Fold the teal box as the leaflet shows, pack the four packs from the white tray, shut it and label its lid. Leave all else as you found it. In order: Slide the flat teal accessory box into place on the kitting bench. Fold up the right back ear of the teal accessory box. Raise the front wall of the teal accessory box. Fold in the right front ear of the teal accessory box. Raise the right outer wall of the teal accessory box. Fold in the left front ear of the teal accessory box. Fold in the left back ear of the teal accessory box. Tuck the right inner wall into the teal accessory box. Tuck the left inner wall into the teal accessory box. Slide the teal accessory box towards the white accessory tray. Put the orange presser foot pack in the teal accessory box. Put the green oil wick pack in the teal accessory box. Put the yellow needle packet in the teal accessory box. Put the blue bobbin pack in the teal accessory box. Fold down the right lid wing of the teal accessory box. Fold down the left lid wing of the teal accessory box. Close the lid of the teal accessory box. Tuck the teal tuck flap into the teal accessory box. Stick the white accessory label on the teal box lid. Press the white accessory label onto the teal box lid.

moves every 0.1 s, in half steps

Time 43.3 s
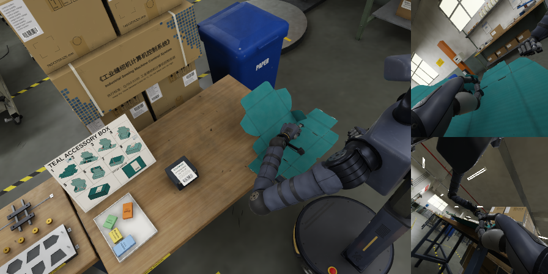C552 R637824462412539475462408492000t533578594i529610622m506540564r490538559l478538554e712783422 L571805471524590535445543428000t533422595i529390621m506460564r490463558l478463554e517760365

R425544458495508524500e440530500 L491550508499526498500e518524524
R415540464496508521500e436528509 L497548506502520499500
R410534471495508519500e424528511 L501542502
R406526480497508518500 L502534499500504500500
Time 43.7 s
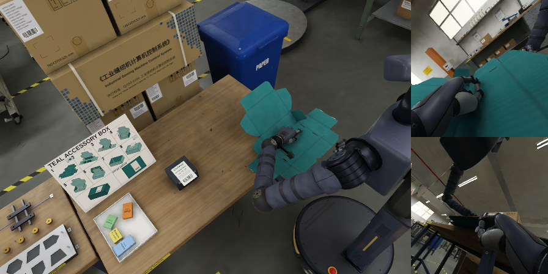C552 R619832454405522480478403498000t533578594i529610622m506540564r490538559l478538554e697790422 L570815472530590531436544437000t533421593i529390621m506460564r490463558l478463554e521765369

R425500490498510513500 L501522497
R453468499498512508500 L502518499
R481450504499514498500
R496442505499516489500 Li500504501
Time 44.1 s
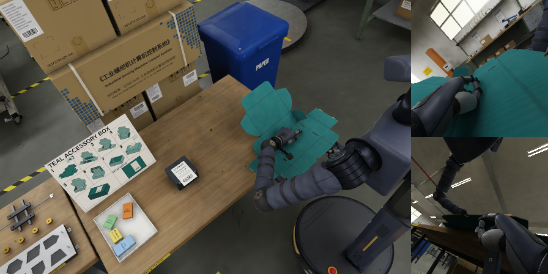C552 R607827452402516488484401500000t533578594i529609622m506540564r490538559l478538554e690790417 L570816472531590531436544438000t533418589i529387620m506460564r490463558l478463554e522766369

R503442510495516480500e558470439 Lt499505507i500504502
R501442513494514473500i500503499e573464458 Lt499506507i500505502
R498446517492512470500i499504498e575464478 Lt500507508
R493452525493512467500i498506498e571468496 Lt500507509i501506502
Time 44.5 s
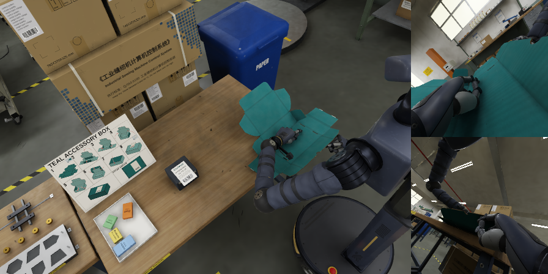C552 R608816455406534496465406506000t533578594i530602624m506540564r490538559l478538554e704783407 L570815472532589532436545438000t532417588i528388620m506460564r490463558l478463554e522766369

R485460534496512468500i498508497e559476510 Lt500508509i501506502
R480466541500514468500i498510497 L503520498t500509510i501507502
R474478547508516470500i497512496 Lt501510510
R470490549515516473500i497513496e503506521 Lt501510511i501506502
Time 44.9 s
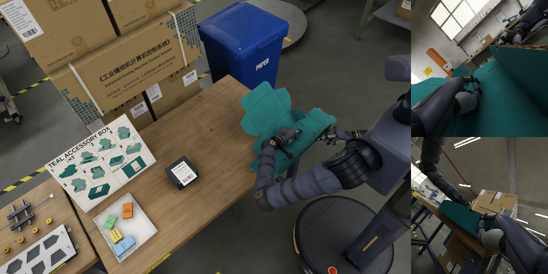C552 R605810462417556506445417509000t533578594i530604623m506540564r490538559l478538554e714779411 L570815473531589532436545437000t532419591i528390621m506460564r490463558l478463554e522766370

R470506549515512470500i496512495e507510544 Lt501511511
R476518546510508469500i496509496e526506582 Lt501511512
R500502516501500481500e537490562 Lt501512512i501505502
R527480478488494500500i497505498e536476502 Lt502512512
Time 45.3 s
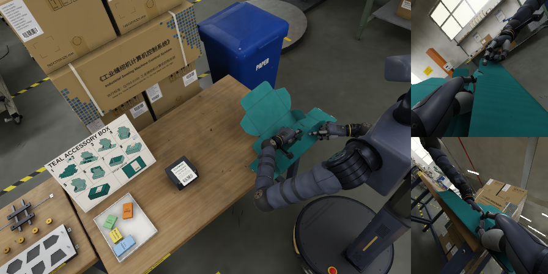C552 R602811469428569513431427506000t533578594i528618617m506540564r490538559l478538554e718780423 L570815473531590531436544437000t532420592i529391621m506460564r490463558l478463554e522766370

R539490455485492513500i498501500 Lt501513512
R541512451486492524500i499499501 Lt501513512
R546516464488490519500i500497502 Lt501513512
R550508483491488508500i500496502 Lt502514512
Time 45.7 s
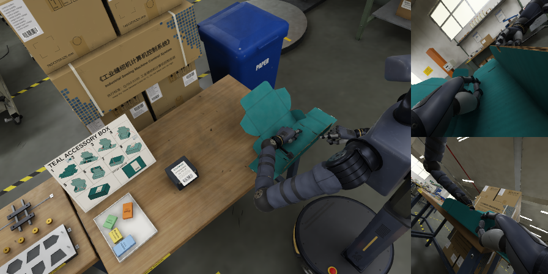C552 R611810460420560502441420509000t533578594i527618618m506540564r490538559l478538554e719776411 L570815473531590532436545437000t532420593i529391622m506460564r490463558l478463554e522766370

R561502506494484494500i500492503 Li501503501
R571498524494484485500i501493503e566464555 Lt502514513
R568496535494484478500 Li500502501
R558500541494486473500i501498501 Lt501514513
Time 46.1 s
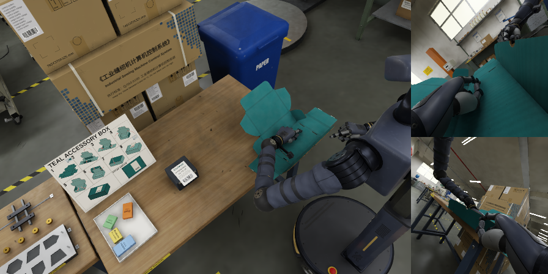C552 R626810463426567490433426505000t533578594i528611621m506540564r490538559l478538554e731769421 L570815473531590531436544437000t533421594i530392622m506460564r490463558l478463554e522766370

R549506546495486471500 Lt501515513
R543510547495486471500
R529508534496492481500 Li500501500
R511502515498498492500
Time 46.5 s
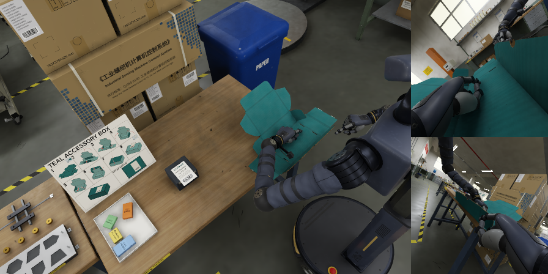C552 R635812472441579482420440501000t533578594i528610621m506540564r490538559l478538554e739761436 L570815473531590531436544437000t533421594i529392622m506460564r490463558l478463554e522766370

hold
hold
Lt502516513i499500500
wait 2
R497500499
Li500499500
